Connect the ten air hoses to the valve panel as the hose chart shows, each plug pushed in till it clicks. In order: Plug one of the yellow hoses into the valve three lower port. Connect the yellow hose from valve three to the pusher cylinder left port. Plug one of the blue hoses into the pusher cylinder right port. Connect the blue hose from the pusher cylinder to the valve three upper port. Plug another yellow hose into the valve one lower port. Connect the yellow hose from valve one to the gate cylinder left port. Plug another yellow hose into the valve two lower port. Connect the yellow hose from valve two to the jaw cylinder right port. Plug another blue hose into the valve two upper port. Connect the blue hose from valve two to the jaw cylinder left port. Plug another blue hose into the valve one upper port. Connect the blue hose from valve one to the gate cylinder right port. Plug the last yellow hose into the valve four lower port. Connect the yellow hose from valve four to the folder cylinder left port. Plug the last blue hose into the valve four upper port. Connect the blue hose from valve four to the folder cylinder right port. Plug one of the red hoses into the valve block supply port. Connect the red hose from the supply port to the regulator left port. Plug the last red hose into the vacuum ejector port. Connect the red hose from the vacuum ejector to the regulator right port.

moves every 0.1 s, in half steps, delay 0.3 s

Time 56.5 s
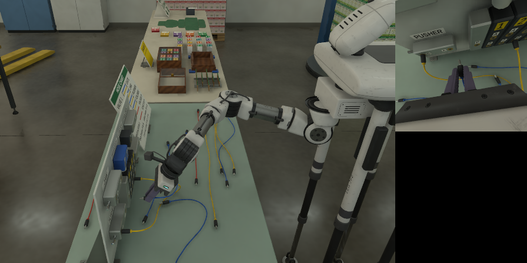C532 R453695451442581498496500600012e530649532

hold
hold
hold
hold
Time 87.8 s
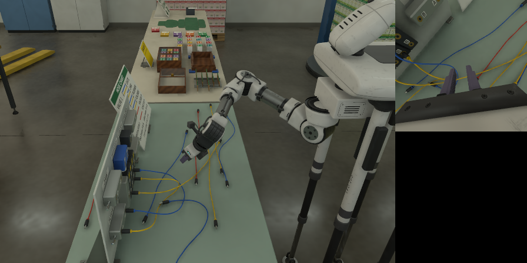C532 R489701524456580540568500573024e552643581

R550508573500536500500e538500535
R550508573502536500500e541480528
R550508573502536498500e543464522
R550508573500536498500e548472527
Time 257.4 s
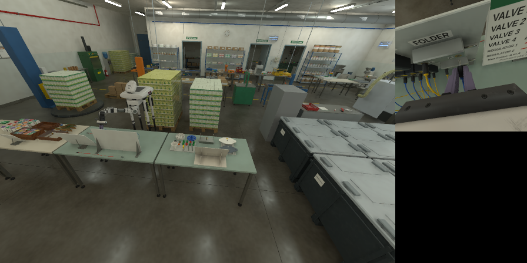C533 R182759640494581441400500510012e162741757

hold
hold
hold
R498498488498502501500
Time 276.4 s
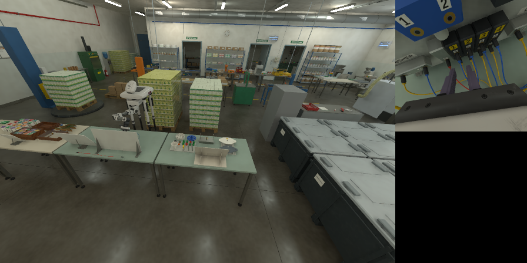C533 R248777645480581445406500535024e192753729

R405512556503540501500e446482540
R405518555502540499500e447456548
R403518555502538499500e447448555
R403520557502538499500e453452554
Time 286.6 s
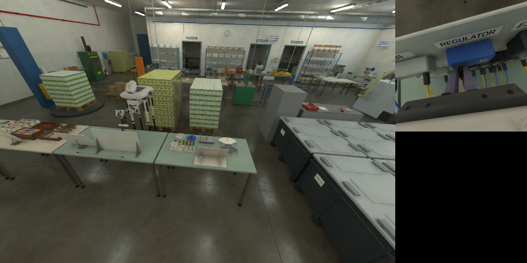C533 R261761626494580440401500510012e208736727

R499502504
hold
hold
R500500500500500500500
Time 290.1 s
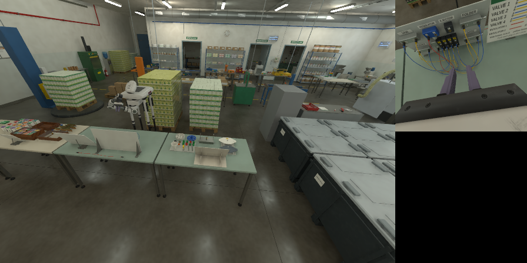C533 R222717703494577436400500510024e159726772

B502502505
B503505511
B505507517
B507509523
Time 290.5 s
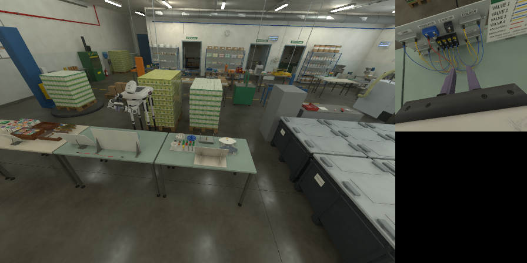C533 R224717702495577436400500509024e160726771

B509512530
B511515536
B512517542
B513519547
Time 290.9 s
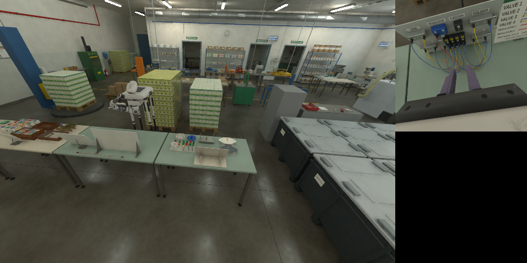C533 R238717699499577436400500502024e170726763

B515522552
B516524557
B517525562
B518527566
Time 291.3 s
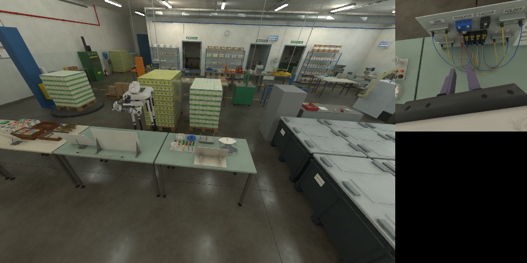C533 R270717694508577436401500488024e194726748

B519529569
B520530572
B520531575
B521532577
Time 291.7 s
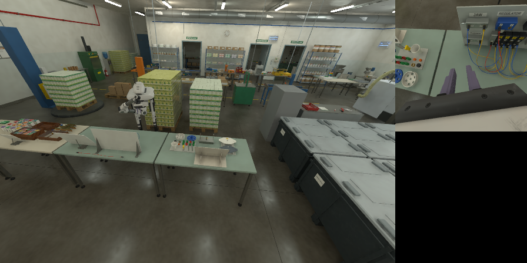C533 R315717695520577439405500469024e230726733

B521533579
B522534581
B522534582
B522534582
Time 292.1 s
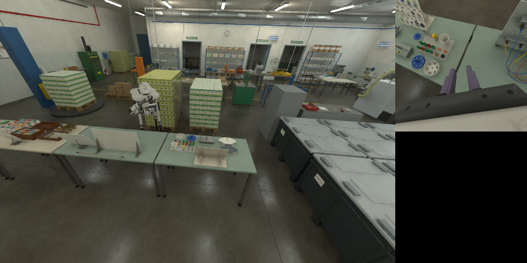C533 R374717710535577447417500445024e276726725

B522534581
B522533580
B521533579
B521532578
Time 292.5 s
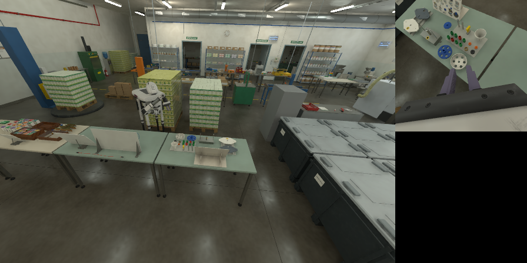C533 R418717734546577456431500428024e325726728

B521531576
B520530573
B519529569
B518528566
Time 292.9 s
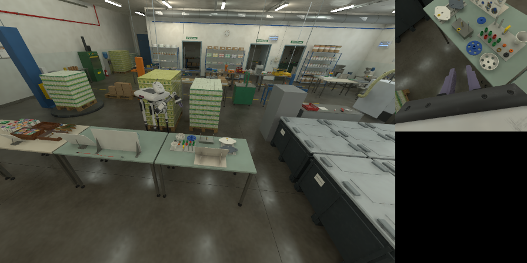C533 R459717771555577468450500414024e370726742

B517526562
B516523557
B515521552
B513519548
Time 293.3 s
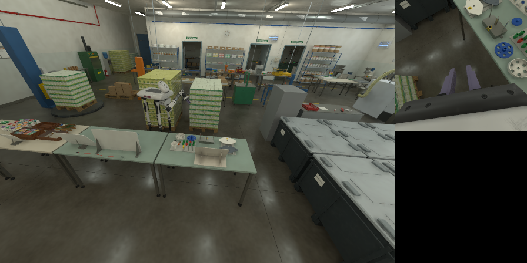C533 R486717809561577480468500405024e404726763

B512517543
B510515536
B509512530
B507510524
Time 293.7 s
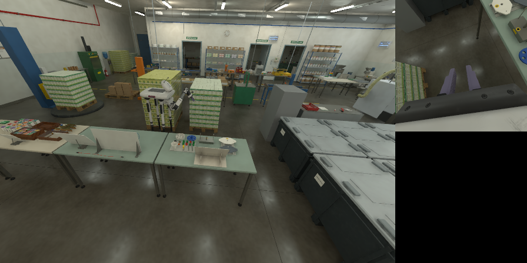C533 R500717839563577489483500402024e426726782

B505507518
B504505512
hold
hold
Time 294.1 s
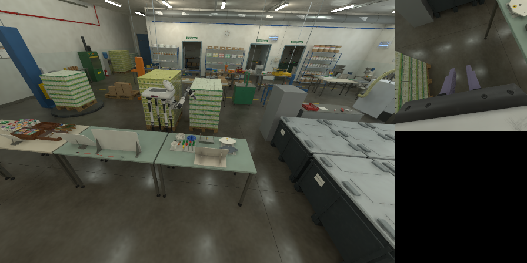C533 R506717856564577494490500400024e437726793

hold
hold
hold
hold
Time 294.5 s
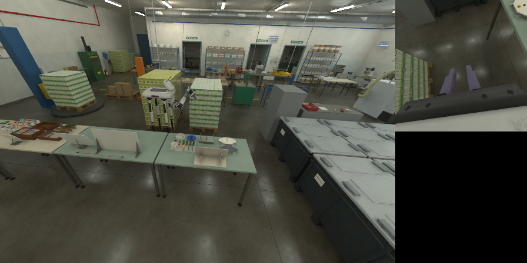C533 R506717858564577495491500400024e438726794

B502500500
B507500500
B513500500
B520499500
B526499500
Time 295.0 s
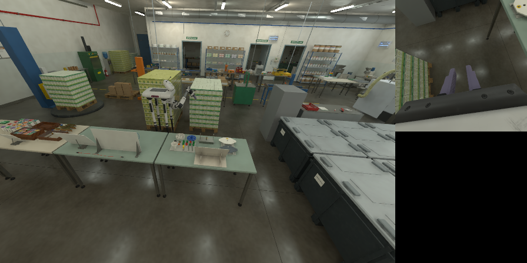C533 R507717858564577495491500400024e439726794

B531499500
B536500499
B541500499
B546499500
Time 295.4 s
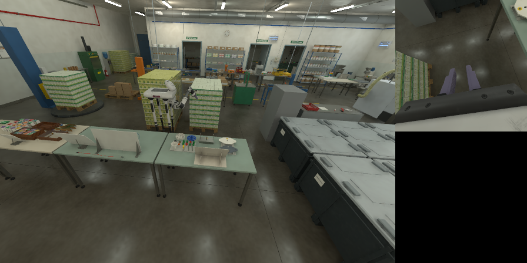C533 R518717856564577495491500400024e450726793

B550499500
B554499500
B558499499
B562498499
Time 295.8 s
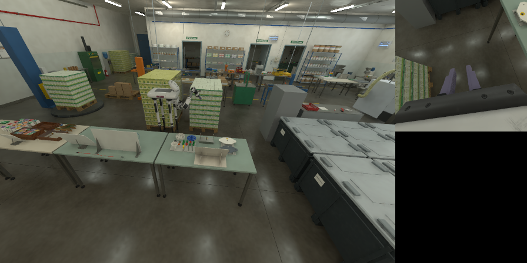C533 R535717854564577494491500400024e469726790

B565498500
B568499500
B569499500
B571499499
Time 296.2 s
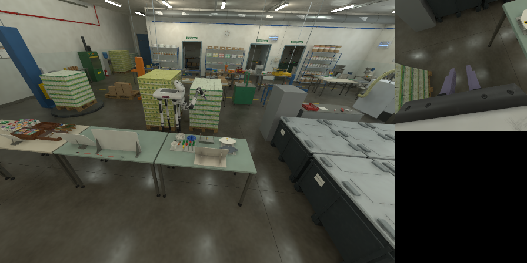C533 R561717851564577494491500400024e496726787

B572498499
B573498499
B573499500
B573499500
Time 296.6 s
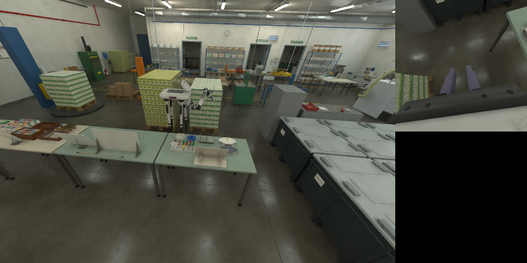C533 R595717847564577494491500400024e526726783

B572499500
B570498499
B568498499
B566499500
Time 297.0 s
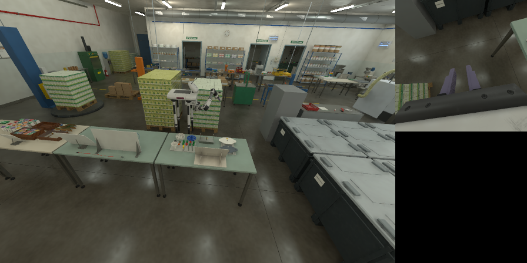C533 R627717843564577494491500400024e558726780

B564499500
B561499499
B557499499
B553499500
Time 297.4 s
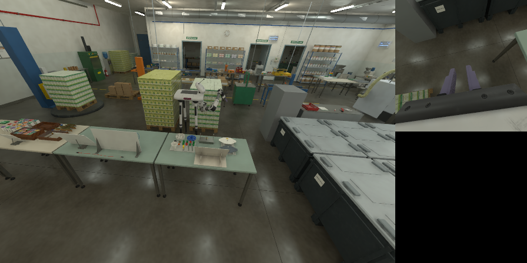C533 R653717840564577494491500400024e587726776

B548499500
B543499500
B539499500
B534499500
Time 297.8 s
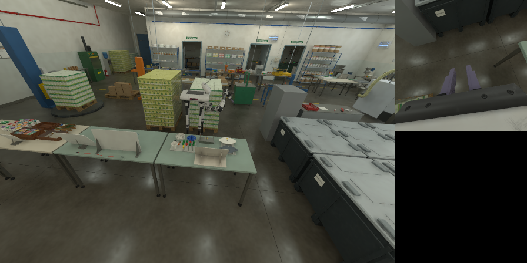C533 R677717836564577494490500400024e611726773

B528500499
B522500499
B517500500
B511500500
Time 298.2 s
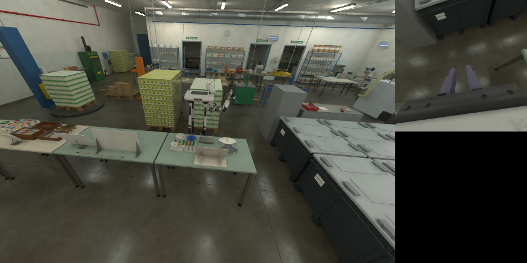C533 R694717834564577494490500400024e625726771

B505500500
B503500500
B507499500
B513499500
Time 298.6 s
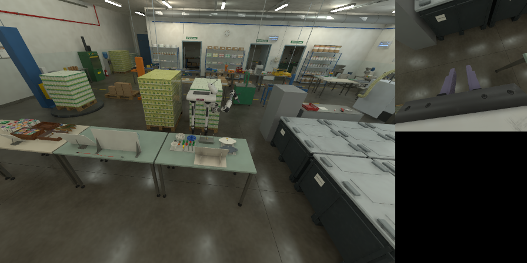C533 R700717833564577494490500400024e631726771

B519500500
B525500500
B531500501
B537500501
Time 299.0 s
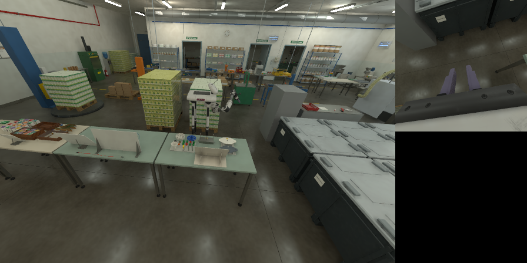C533 R703717833564577494490500400024e636726770

B541499500
B546499500
B550499500
B554500500
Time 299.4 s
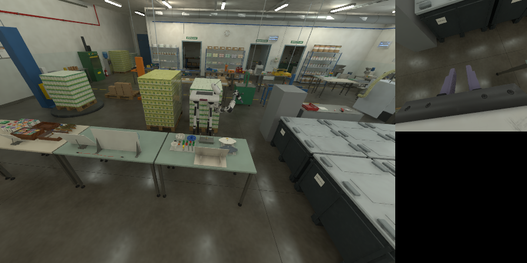C533 R718717832564577494490500400024e651726768

B558500500
B562499501
B565499501
B567499500
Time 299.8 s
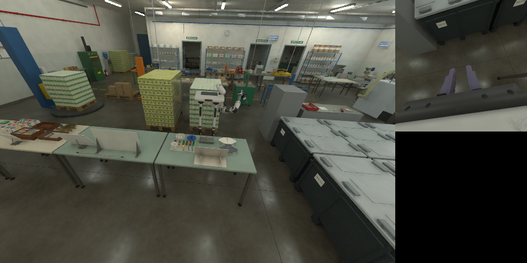C533 R743717829564577494490500400024e674726766

B569499500
B571499501
B573499501
B573499500
